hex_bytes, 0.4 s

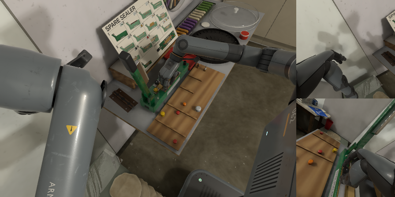R 54 726 567, -3 100 -4, -73 -6 -68, 15, tips 17 25 123, 25 69 125, 6 43 75, -13 40 67. L -242 347 208, 0 100 0, 85 0 -53, 96, tips 17 13 122, 29 -106 123, 6 -107 125, -18 -107 121. Base. Camera 1660, -6 83 56, 100 7 0

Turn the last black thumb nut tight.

797914810800800800D81800800800800800800800800800800800800800800800800800800000800800800800800800800800800800800800800800800
